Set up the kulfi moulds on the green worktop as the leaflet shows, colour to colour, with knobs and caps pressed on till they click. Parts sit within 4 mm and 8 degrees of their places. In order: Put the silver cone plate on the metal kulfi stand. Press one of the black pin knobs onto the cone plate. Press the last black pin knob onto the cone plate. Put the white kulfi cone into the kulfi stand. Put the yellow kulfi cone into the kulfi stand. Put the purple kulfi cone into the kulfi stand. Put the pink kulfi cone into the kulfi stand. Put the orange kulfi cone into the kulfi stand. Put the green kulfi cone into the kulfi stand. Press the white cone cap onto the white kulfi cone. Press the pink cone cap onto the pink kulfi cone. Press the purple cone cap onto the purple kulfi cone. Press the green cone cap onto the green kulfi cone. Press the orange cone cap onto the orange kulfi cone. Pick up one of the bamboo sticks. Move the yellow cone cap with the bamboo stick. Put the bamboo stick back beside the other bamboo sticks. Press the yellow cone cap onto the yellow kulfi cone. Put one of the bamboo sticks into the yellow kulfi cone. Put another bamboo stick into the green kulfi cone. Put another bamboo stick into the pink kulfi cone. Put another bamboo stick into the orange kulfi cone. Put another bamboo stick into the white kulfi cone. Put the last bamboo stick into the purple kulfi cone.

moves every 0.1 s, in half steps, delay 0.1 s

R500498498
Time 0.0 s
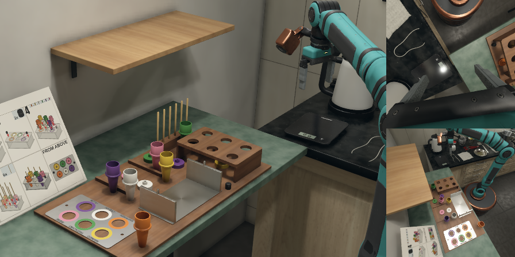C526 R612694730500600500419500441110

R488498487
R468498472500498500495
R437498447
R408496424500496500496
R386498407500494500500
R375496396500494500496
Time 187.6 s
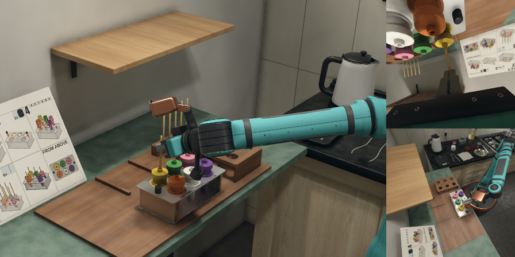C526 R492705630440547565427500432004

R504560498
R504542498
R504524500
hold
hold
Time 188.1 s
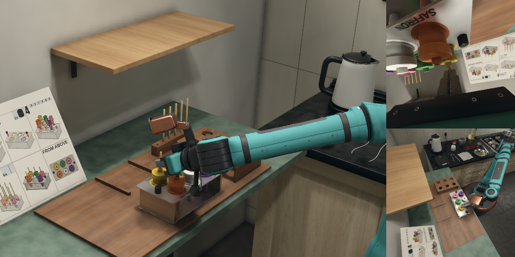C526 R492716630440547564427500432004

hold
hold
R502498500500500500514
hold
hold
hold
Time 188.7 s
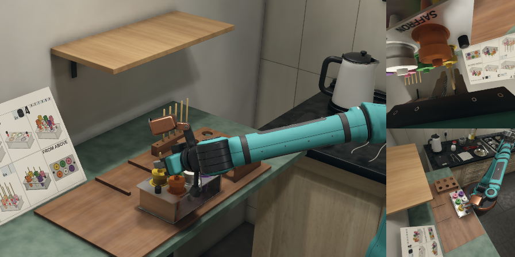C526 R492716630440547564427500432018

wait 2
R514482486
R525470475
R532460468
R535460472
R533466488498498500500
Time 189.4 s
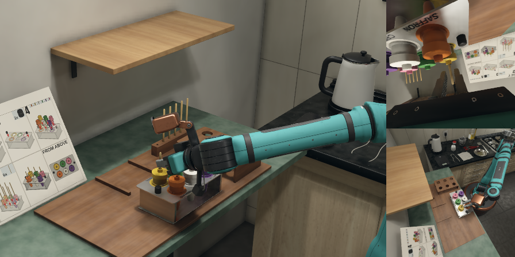C526 R495712627440547564427500432018

R533472510498496498500
R529480553498492498500
R523488594498488498500
R512498630498484498500
R504504649498482498500
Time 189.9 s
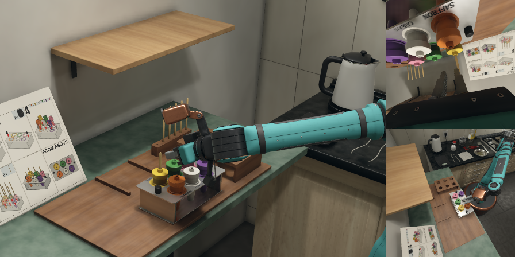C526 R500708634437549561430500428018

R499506659500480498500
R496508664500480500503
R498508663500480500500
R499510661500482502500
R500510653500484502500
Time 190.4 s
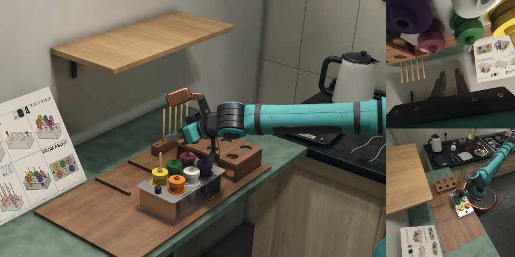C526 R499710662431550552440500420021

R503510643502486502500
R504510634502486502500
R507510626502486502500
R507512622502486502500
R507510610502488502500
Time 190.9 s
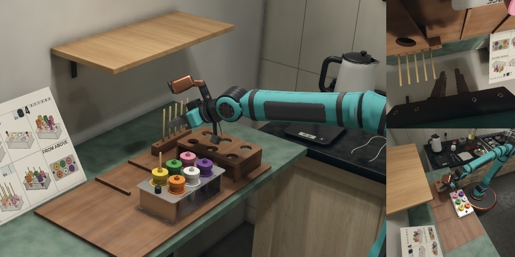C526 R498713693425550543450499414021

R505508594502490502500
R505504562
R504500532
hold
hold
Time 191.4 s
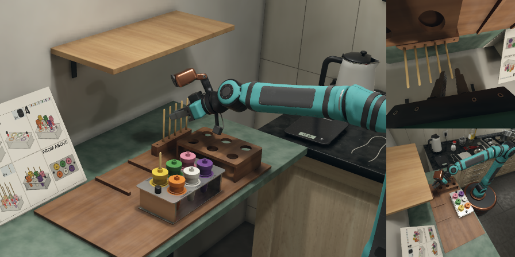C526 R499715707422549539454500411021

hold
hold
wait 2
R481512508
R464524518
R451532524
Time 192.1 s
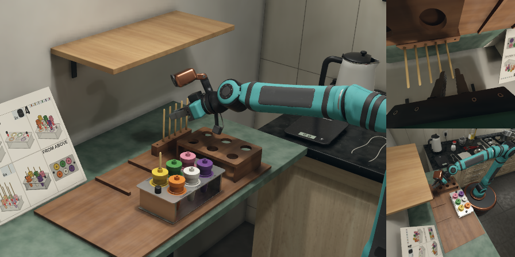C526 R497716708422549540454500411021

R454530524
R471518514500500500500
hold
hold
hold
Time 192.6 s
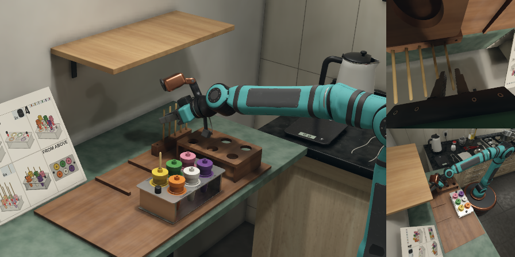C526 R490721711423549540454500411021

R502496500500500500479
hold
hold
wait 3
R502478498
R502458500
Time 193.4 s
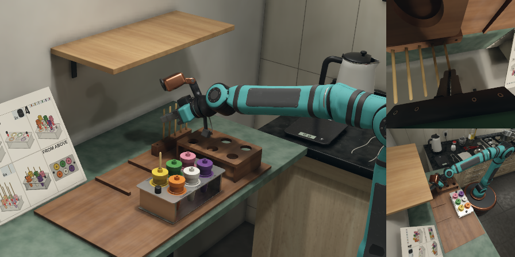C526 R490721712423550540454500411004

R502438498
R502432500
R502436498
R503448494
R513474472
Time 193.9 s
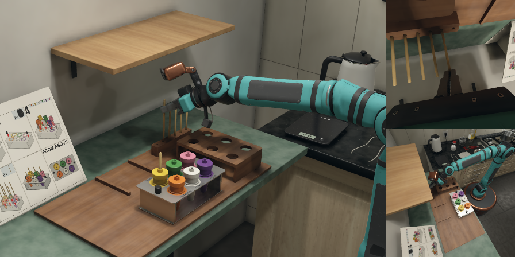C526 R490711712423550540454500411004

R526500447
R534518411
R535520387
R523504386
R508482402
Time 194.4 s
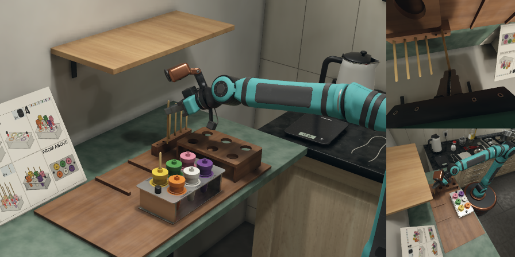C526 R495710698423549540454500411004

R499468428
R493462444
R495450444
R496436430
R503424407
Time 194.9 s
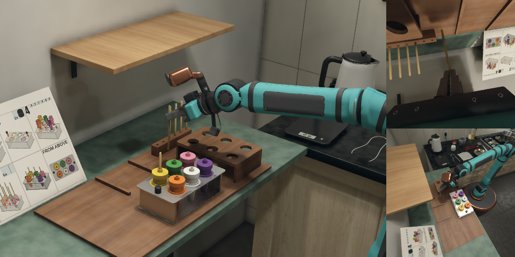C526 R495704684423550540454500411004

R512416386500498502500
R525416370
R534424363
R532446361
R524468366
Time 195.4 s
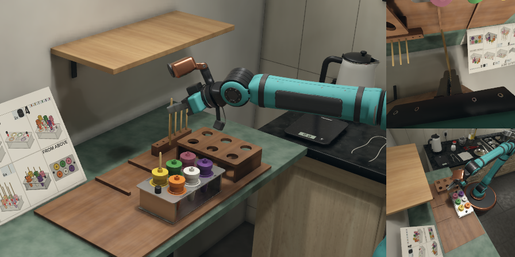C526 R498689661422549540455500411004

R513494388500500500500
R504508413
R500514448
hold
hold
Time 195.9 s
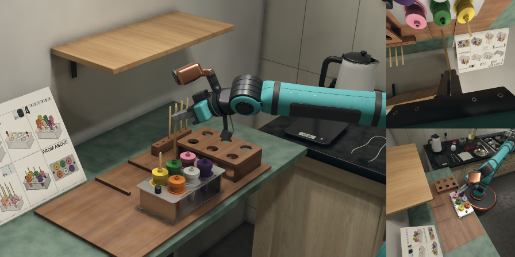C526 R501688643422549540454500411004

hold
hold
hold
hold
hold
hold
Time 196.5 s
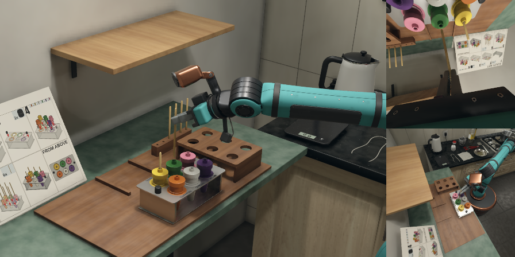C526 R501689642422549540455500411004

hold
hold
R502498498
hold
hold
R502498498
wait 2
R504504498
R504510498502500500500
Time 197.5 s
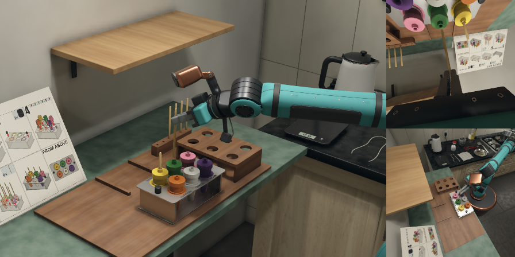C526 R500689642422549540455500411004

R504514498
R504516498
R504520500
R502526500
R502542500
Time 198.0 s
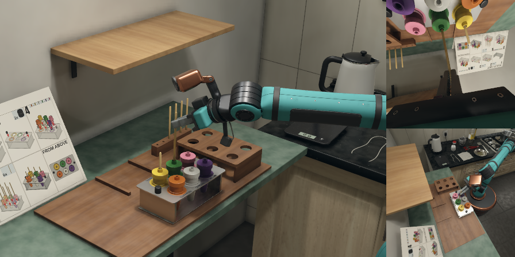C526 R501692642422549540455501411004

R502560498
R502578498
R502586498
R502584498
R502576498
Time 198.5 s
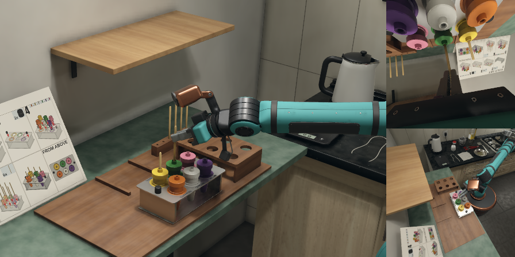C526 R501706642422549540455501411004

R502560498
R502544498
R502526500
hold
hold
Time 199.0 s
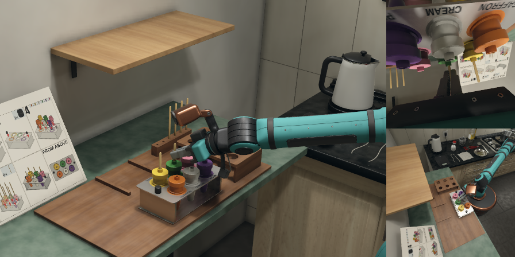C526 R501716642422549540455501411004

hold
R502498498
hold
hold
R502498498500500500514
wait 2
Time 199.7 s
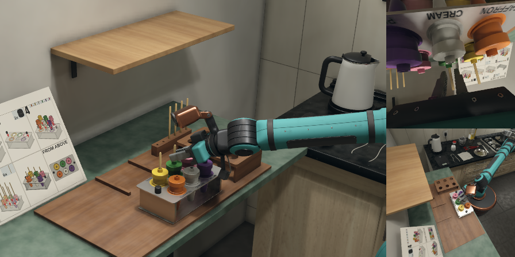C526 R501716642422549540455501411018

hold
hold
hold
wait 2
R515484492
R528470485
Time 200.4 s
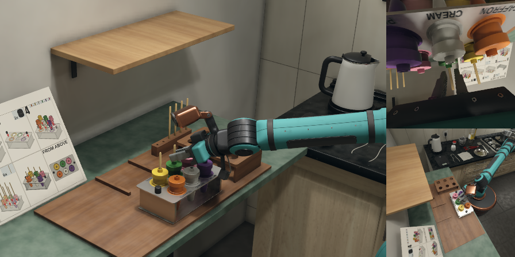C526 R501716642422549540455501411018

R538460479
R540458481
R531460492
R523460505
R514464529
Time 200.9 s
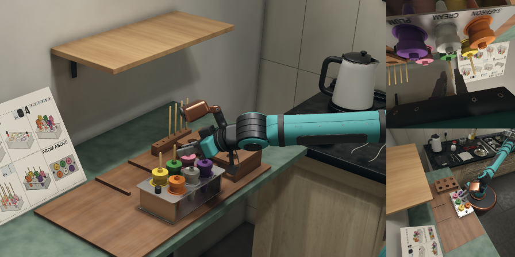C526 R507710639422549540455501411018

R508472551
R505484574
R504494584
R504498580
R505500574
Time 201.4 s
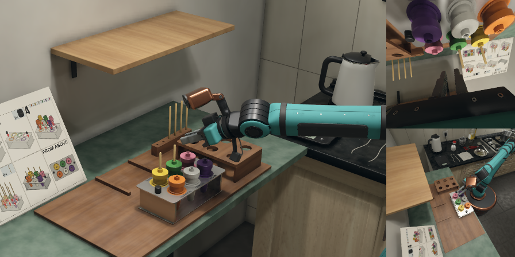C526 R508706651422549540455501411018

R506504584
R508512604500502502503
R508522632
R508530652
R507534662500500500500
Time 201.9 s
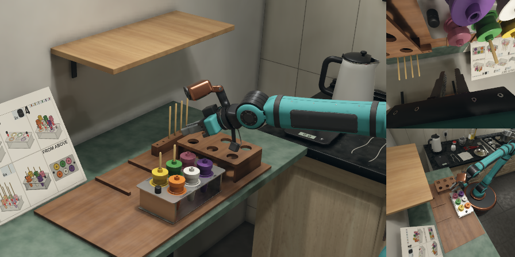C526 R509708671422549540455500411021

R502536667
R492530664
R481522657500502500500
R474512632
R474506602
